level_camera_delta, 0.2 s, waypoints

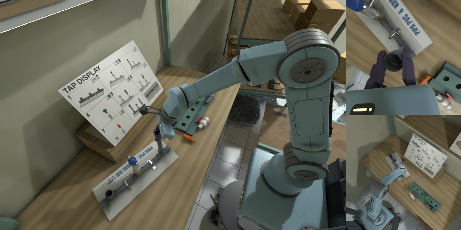R -89 534 373, -54 84 -12, -24 -1 97, 28. Camera 723, -3 76 65, 100 4 0

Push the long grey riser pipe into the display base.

R500499501500500500514
